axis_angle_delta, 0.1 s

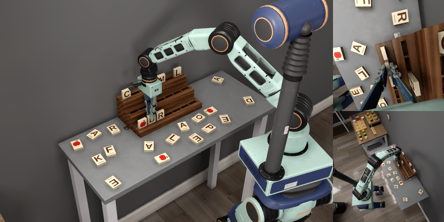R 464 398 76, -2 -1 -100, 95 30 -3, 11. Base. Camera -923 831 1245, 74 -27 -62, -34 -94 0

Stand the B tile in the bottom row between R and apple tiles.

position: 0.0 0.0 -0.2; gripper: 0.0
